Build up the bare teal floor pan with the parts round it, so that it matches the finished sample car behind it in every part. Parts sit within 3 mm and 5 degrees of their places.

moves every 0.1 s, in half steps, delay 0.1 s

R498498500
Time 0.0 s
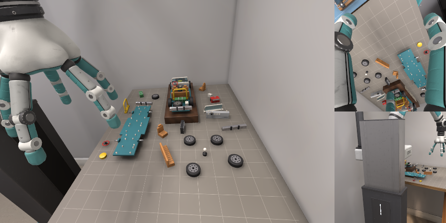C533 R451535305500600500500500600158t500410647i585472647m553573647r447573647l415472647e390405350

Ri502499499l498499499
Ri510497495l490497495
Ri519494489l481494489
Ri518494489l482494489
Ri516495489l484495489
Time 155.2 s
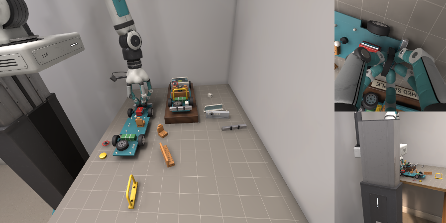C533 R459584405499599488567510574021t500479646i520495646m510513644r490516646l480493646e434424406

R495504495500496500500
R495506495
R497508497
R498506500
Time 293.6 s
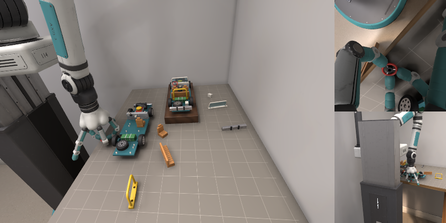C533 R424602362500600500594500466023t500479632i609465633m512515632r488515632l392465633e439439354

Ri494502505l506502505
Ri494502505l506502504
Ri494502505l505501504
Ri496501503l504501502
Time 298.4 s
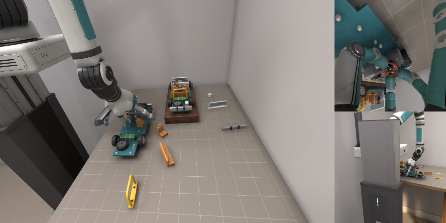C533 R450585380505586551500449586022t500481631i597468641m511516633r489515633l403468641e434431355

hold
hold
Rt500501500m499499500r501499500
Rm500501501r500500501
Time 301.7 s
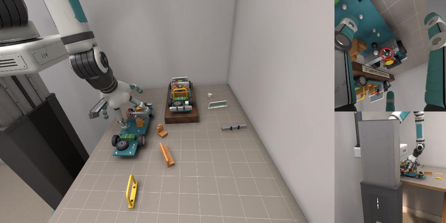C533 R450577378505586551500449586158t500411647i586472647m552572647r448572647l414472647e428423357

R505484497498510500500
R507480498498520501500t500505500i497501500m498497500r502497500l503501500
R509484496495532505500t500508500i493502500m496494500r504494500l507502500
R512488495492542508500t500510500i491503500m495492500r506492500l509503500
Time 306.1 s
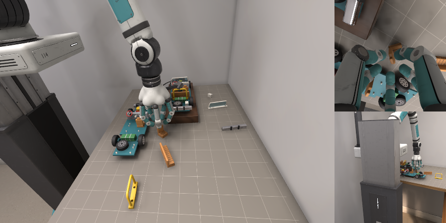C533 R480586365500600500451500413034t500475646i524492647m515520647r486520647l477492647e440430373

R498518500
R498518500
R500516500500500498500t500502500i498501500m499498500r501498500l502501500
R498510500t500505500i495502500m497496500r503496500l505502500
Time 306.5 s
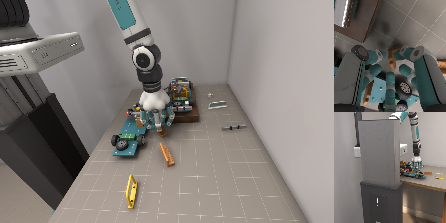C533 R480591365500600500450500413034t500475646i524492647m515520647r486520647l477492647e442433373

Rm497496500
Rt500505500i495502500m497496500r503496500l505502500
Rt500501500i498501499m499498499r501498499l502501499
Rt500503499i496501498m497496498r503496498l505501498
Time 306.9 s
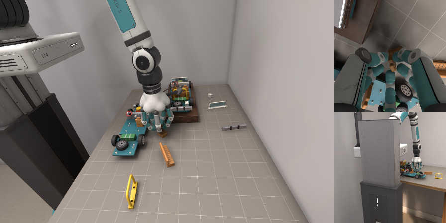C533 R480592365500600500450500413023t500481647i519494647m512516647r488516647l482494647e443434373

Ri496501498l504501498
Rt500503499
R498496500
R498484500
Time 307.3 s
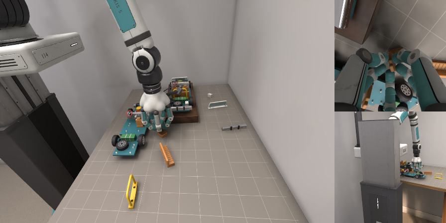C533 R480592365500600500450500413020t500482646i517495646m511514646r489515646l485495645e443434373

R498468500500498500500
R492450500500490500500
R484440500500478500500
R475444502500460500500
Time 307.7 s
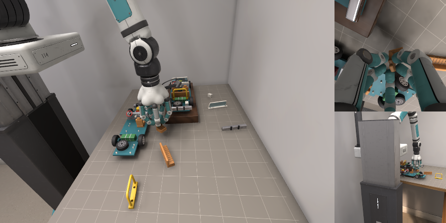C533 R479584365501600500455500411020t500482646i517495646m511514646r489515646l486495645e440429373

R470456503500444500500
R468468503500436500500
R468476503500436502500
R470482503500436502500
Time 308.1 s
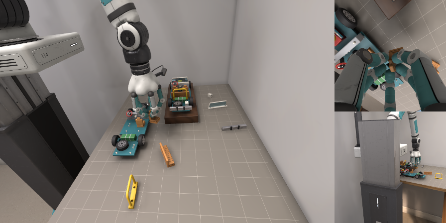C533 R473575366501600500495500400020t500482646i517495646m510514646r489515646l486495645e432420375

R470484503500436500500
R468488505500436500500
R470490503500436500500
R470492503500436500500
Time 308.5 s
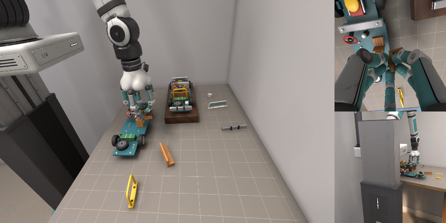C533 R467572367500600500543500410020t500482646i517495646m510514646r489515646l486495645e428416376

R470494503500436500500
R470496503500436502500
R470496503500436502500
R470498503500436500500
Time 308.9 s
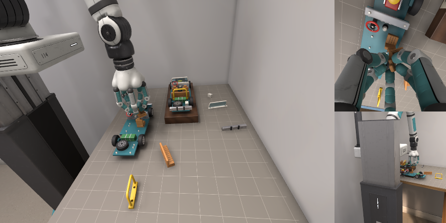C533 R461571367500600500580500440020t500482646i517495646m510514646r489515646l486495645e425414376

R470498503500436500500
R468500503500436500500
R468502503500436500500
R468506503500438500500
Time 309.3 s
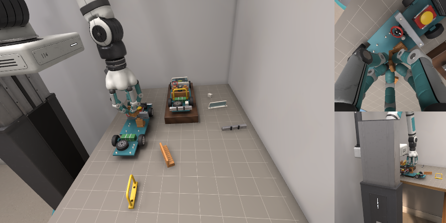C533 R454571368500600500599500484020t500482646i517495646m510514646r489515646l486495645e423412376

R470510503500444500500
R477526503500462500500
R484542500500480500500
R490544500500492500500
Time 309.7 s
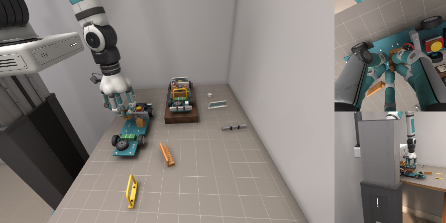C533 R449576369500600500598500519020t500482646i517495646m510514646r489515646l486495645e424414375

R496534499
R498518500
hold
hold
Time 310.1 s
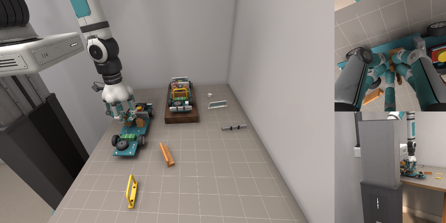C533 R449582369500600500598500521020t500482646i517495646m510514646r489515646l486495645e431419373

hold
R498502500500496500500
R498504500500494500500
R498506500
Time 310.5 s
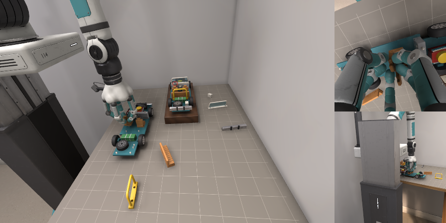C533 R448583369500600500597500523020t500482646i517495646m510514646r489515646l486495645e431420373

R498508500
R498510500i497499500m499499500r503498499
R498510500
hold
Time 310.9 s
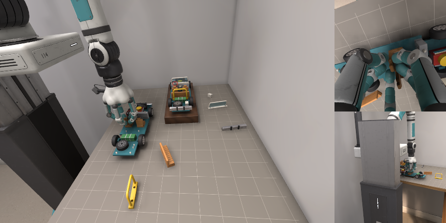C533 R449585369500600500597500524020t500482646i517494646m511515646r489515646l486495645e433421373

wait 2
Ri498500499
Rt500501500i499500500m499500500r501499500
Rt500499500i501500500m500501500r500501500
Rm501501500l499500500
Rt500499500i501499500r499501500l498499500
Rt500498500i501499500m501501500r499501500
Rt500496500i503498500m502503500r498503500l496499500
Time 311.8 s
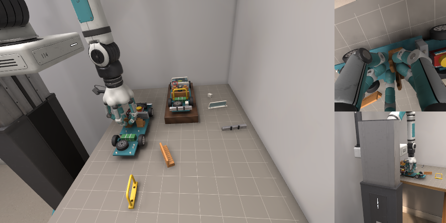C533 R449585369500600500597500524023t500481646i518494647m512515646r488515646l485495645e433422373

Rt500497500l497499500
Ri503499500m501502500l497499501
Rl497499501
Rl497499501
R499496498
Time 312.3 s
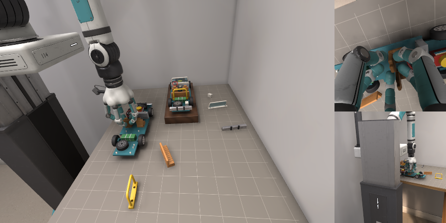C533 R449585369500600500597500524029t500478647i521493647m513518646r487518646l481494645e433422373

R499492498
R498484500l499500501
R500474498t500498500i502500500m501502500r499502500l498499501
R513466487500504500500t500495500i504499500m503504500r498504500l496499501
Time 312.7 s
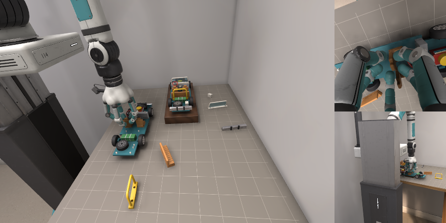C533 R449583369500600500597500524029t500478647i522493647m513518646r486518646l479493646e432421373

R529462472500512500500t500496500l496499500
R548470454500522500500
R562480439500530500500
R570490432500534500500
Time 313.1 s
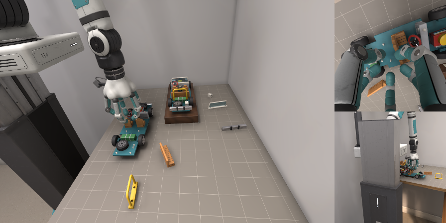C533 R455576363500600500599500515037t500473647i525492647m516522646r485522646l475492647e427416372

R572496433500534500500
R572504433500532498500
R569510434500530498500
R567520436500528500500
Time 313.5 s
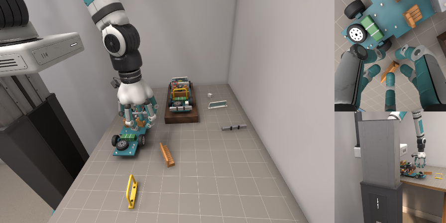C533 R471576349500600500599500490038t500473647i525492647m516522646r484522646l474492647e430421365

R561530441500526500500
R548538454498520500500
R532542469499512498500
R516540483
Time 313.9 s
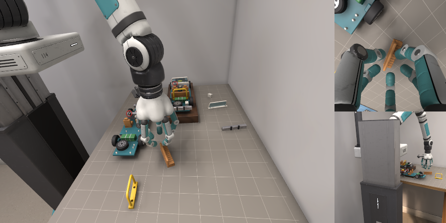C533 R484582336499600500596501471038t500473647i525492647m516522646r484522646l474492647e437432358

R506532493
R500518500500500500500
R498504501
hold
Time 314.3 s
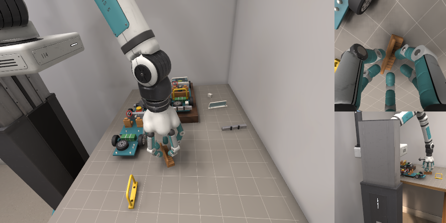C533 R487589334500600501595500469038t500473647i525492647m516522646r484522646l474492647e440439356

hold
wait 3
R500498502
hold
hold
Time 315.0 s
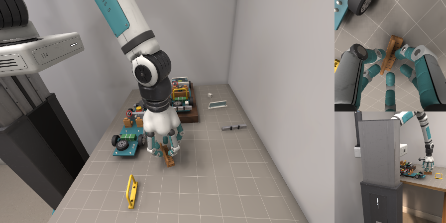C533 R487589334500600500595500469038t500473647i525492647m516522646r484522646l474492647e440439356

hold
R498504500498502500500
R496512499
R496518499
R498518500t500502500i498501500m499499500r501499500l502500500
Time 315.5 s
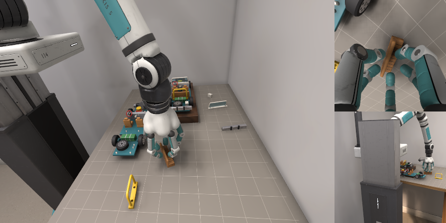C533 R486591334500600500595500468038t500473647i525492647m516522646r484522646l474492647e441439356

R498512501t500505500i495502500m497496500r503496500l505501500
R496504501m496495500r503495500
R496498501t500505500i494502500m497496500l505502500
Rt500505500i494502500m497496500r503496500l505502500
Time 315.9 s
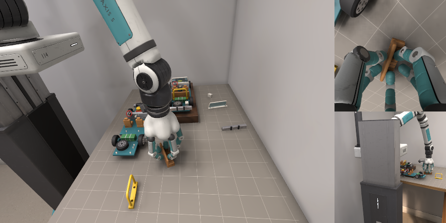C533 R486594334500600500595500468029t500478647i521493647m514518647r487519647l478493647e442442355

Rt500505500m497496500r503496500l505502500
R498498500t500503499i495501498m497496498r503496498l504502498
Rl504501498
R498496500t500503498i495501497m497497498r502496498l504501498
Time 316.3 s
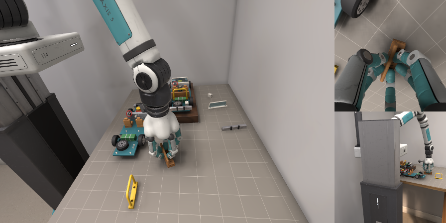C533 R486594334500600500595500468020t500482646i517495647m510514646r490515646l483494646e442441355

R498484501i496500499
R495468503t500503499
R487450509500492500500m500499500
R475440519500480500500r500498500l503502499
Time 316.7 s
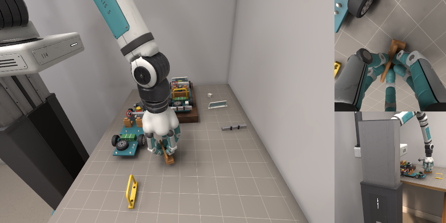C533 R486589335500600500595500469016t500483646i516496646m508512644r491514646l483494646e440439356

R459444533500462500500
R446454547500446500500
R440468552500438500500
R441480550500436500500
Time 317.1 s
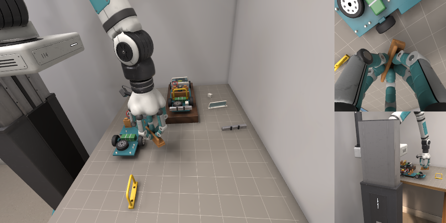C533 R476578343501600499600499501016t500483646i515496646m509512645r491514646l484495646e433427361

R441490548500436502500
R441496548500436502500
R444504546500440502500t500503499i497498499r499497499
R447510543500444500500
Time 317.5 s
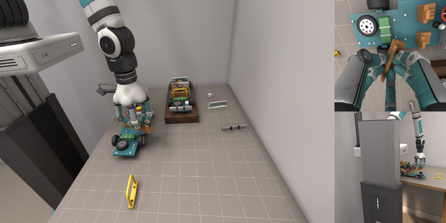C533 R464577353500600499588500547016t500483646i515496646m509512645r491514646l484495646e429420366

R454516538502450500500
R462522532502462500500
R475528519500478500500
R487528509
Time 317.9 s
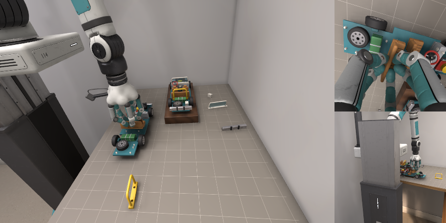C533 R455581361500600500568500573016t500483646i515496646m509512645r491514646l484495646e429419369

R495516503
R498504500500500500500
hold
hold
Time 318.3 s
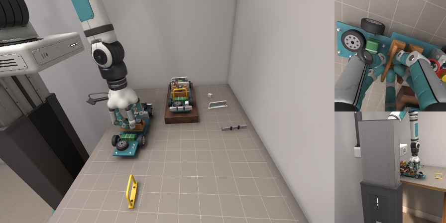C533 R454584362500600500567500575016t500483646i515496646m509512645r491514646l484495646e432422369

R497500497500498500500
R497502497r499497499l504502498
R497506497
R499508498
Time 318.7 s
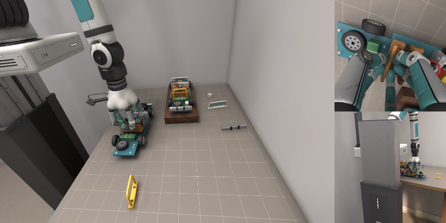C533 R454585361500600499566500575016t500483646i515496646m509512645r491514646l484495646e432423369

R498510500
R498510500
hold
hold
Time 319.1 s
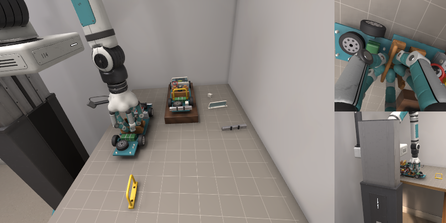C533 R454587361500600500566500575016t500483646i515496646m509512645r491514646l484495646e434425368

Rt500502499i498498499l502501499
Rt500501500i499499500r500499500l501500500
Rt500499500i501500500r500501500l499500500
Rm501501500r499501500
Rt500499500i501499500l499500500
Rt500499500i502499500m501502500r498501500l499500500
Rt500496500i504498500m502503500r497503500l496499500
Rt500492500i509496500m505507501r494506500l493498500
Rt500492500i508496500m505508501r494507500l493498500
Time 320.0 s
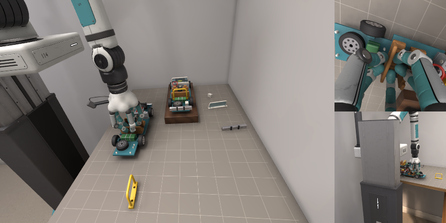C533 R454587361500600499566500575022t500480646i519496646m510514644r489517646l481494646e434425368

Rt500495500m505506502r496504501
Rm503504501r498502501l497499500
hold
hold
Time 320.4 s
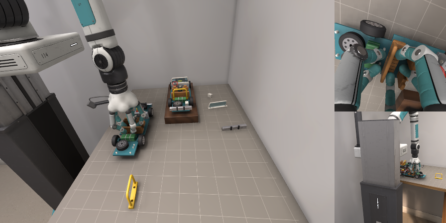C533 R454587361500600499566500575037t500473646i525492646m516521646r484522647l475492646e434425368

R500496502
R501492504i500499500
R501482502
R502470500
R513458505500496500500
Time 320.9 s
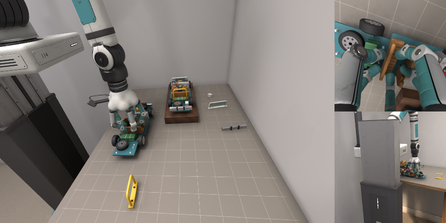C533 R454585362500600499566500575038t500473646i525492646m516521646r484522647l475492646e433423369

R532454514502494500500
R560460525502492500500
R584468534502490500500
R595476541502490500500
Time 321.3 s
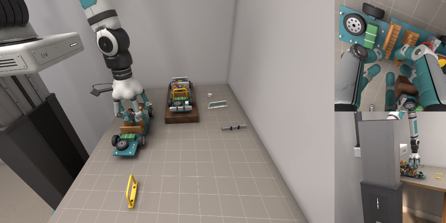C533 R462576365500600500563500578038t500473646i526491646m516521646r484522647l475491646e429418373

R597484542504492499500t500501500i499501500r501499500l501501500
R597490540504492499500t500502500m499499500
R597492540504494499500t500503499i497501499m498497499r502496498l503501499
R597494540504496499500t500501500i499500500m500500501r501499500l501500500
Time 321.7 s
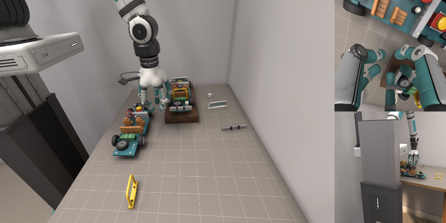C533 R483573374500600502558499582036t500474646i525492646m516521646r485521647l475492646e434421380

R597496540504498499500t500502500i497501500m498498500r501498500l502501500
R597500540506498499500t500502499i498501499m499498499r502498499l503501499
R597502540506498499500t500500501i500500501m499499500r500500501l500500501
R597506540506498499500t500501500i499500500m499499500r501499500l501500500
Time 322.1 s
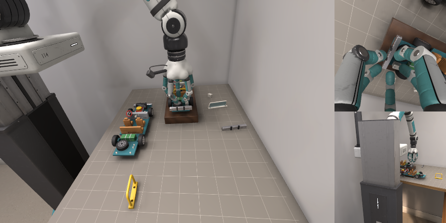C533 R505572383499600505556496583031t500476646i523493646m514519646r486519646l477493646e442430384

R596508539509498498500t500501499i498501499m498498499r501498499l502501499
R596512539509498498500t500501500i500499500m500501500r500499500l501500500
R596516539507498498500t500502499i497501499m499498499r502497499l503501499
R592524536506498499500
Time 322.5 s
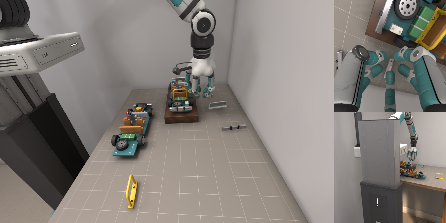C533 R526574392499599510554492584028t500478646i521493646m513518645r487518646l479493646e451444387

R584530534508498500500t500499501i501500501m501501501r500501501l499500501
R566534526507498498500i502500501m501501501
R547536517505498497500
R527534508503498497500r499501500
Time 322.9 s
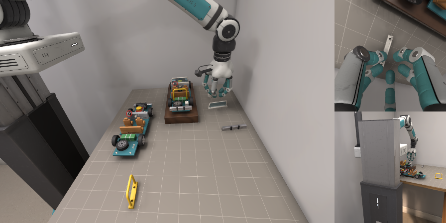C533 R545581400498599514553489584029t500477646i521493646m514518646r487517646l479493646e458466390

R512532503
R502518500
R498506500
hold
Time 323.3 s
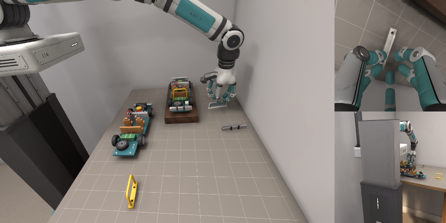C533 R549588401498599515552488584030t500477647i522493646m514519646r487518646l478493647e460477390

hold
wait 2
R497496495
hold
hold
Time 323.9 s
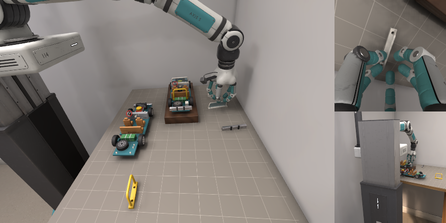C533 R549588401499599516552487584030t500477647i522493646m514519646r487518646l478493647e460477390

hold
R498506500
R498512500
R496516499
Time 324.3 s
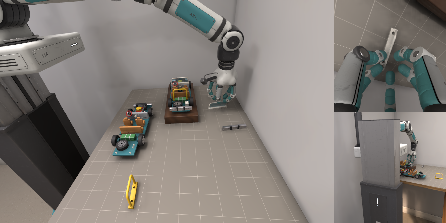C533 R549589401499599516552487584030t500477647i522493646m514519646r487518646l478493647e460477390

R496514499
R498514500
R499512498t500502500i499500500m499499500r501499500l502500500
R497508497t500506500i496501500m497497500r503496500l505501500
